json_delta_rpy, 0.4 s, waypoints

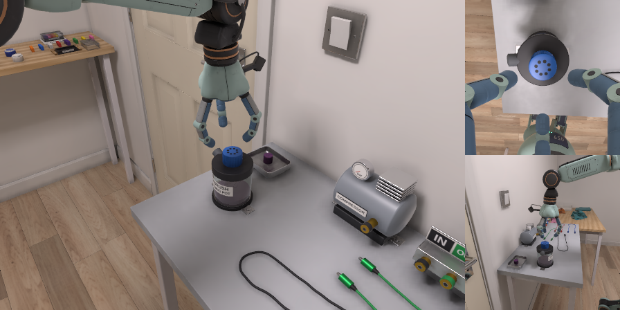R 467 196 181, 6 2 -100, -23 -97 -3, 64, tips 0 -40 146, 35 20 147, -35 20 147. Base. Camera 227 -345 540, 35 74 -57, 91 -42 0

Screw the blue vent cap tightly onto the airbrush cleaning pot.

{"arm": {"position": {"x": -64.4, "y": -24.9, "z": 37.9}, "rotation": {"roll": 2.6, "pitch": -10.9, "yaw": 6.0}, "thumb": {"thumb_x": 0.0, "thumb_y": -0.2, "thumb_z": -0.1}, "index": {"index_x": -1.0, "index_y": 0.0, "index_z": 0.0}, "middle": {"middle_x": -0.1, "middle_y": 0.2, "middle_z": -0.1}}, "base": {"forward": -0.1, "left": -0.1, "turn_left": 0.0}}
